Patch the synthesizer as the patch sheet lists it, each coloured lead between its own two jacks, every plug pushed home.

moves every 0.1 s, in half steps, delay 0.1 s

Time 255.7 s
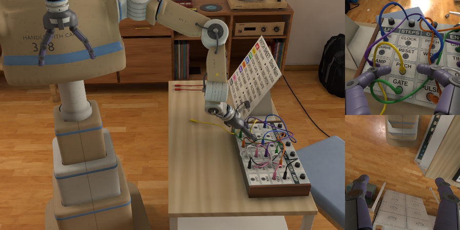C534 R420623506500600500596500529126t500426646i500574647e365556512 L573727555567572519525502403054t500539631i500469632e533629571

L492430509502504509500t500497501
L483432514502506512500t500492501
L459442532505512522500
L434454552506518533500t500496500
L416462567505522542500
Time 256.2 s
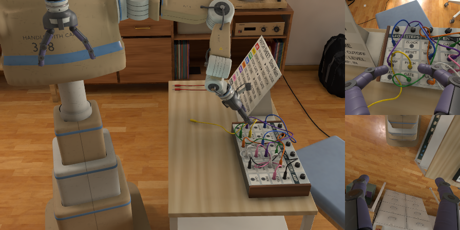C534 R420623506500600500596500529126t500426646i500574647e365556512 L564711562555582515514509401050t500534632i500467632e538617589

L409470575507524543500
L405476576506526546500
L405484573508526548500t500497499i500503499
L408498571508524548500t500489499i500512499
Re505500503 L413514567508524548500t500489499e472494564
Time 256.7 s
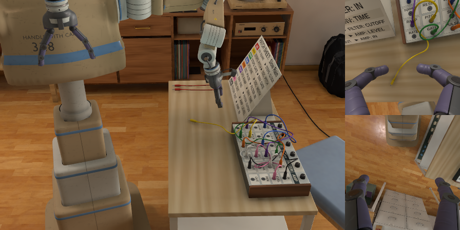C534 R420623506500600500596500529126t500426646i500574647e365556512 L539707581520597511486514402043t500530631i500470631e532611617

L424536558508526548500i500513499e481502541
L435556550506526549500t500495499i500506499
L444572545506524549500i500505500
L450578540508524548500t500499500
L461572534505522542500t500498500
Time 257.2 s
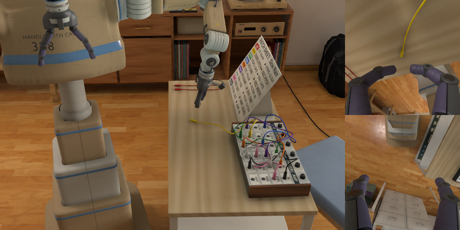C534 R420623506500600500596500529126t500426646i500574647e365556512 L521723595480596518458508410021t500520630i500482631e533613615

L467560529503518533500t500497500
L473542521502514524500t500498499i500505498
L481526515500510516500t500498500i500501500e504522463
L489512509501504507500e500516484
Li500498501
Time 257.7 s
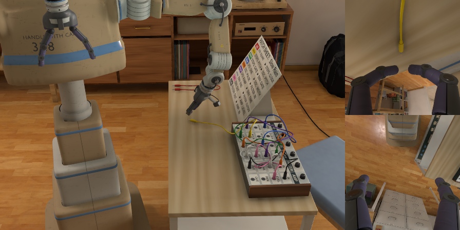C534 R420623506500600500596500529126t500426646i500574647e365556512 L515734600463590524447500416016t500518630i500485630e536619602

L497498500
hold
L498498501
L500506500501502504500
L503520500505502509500
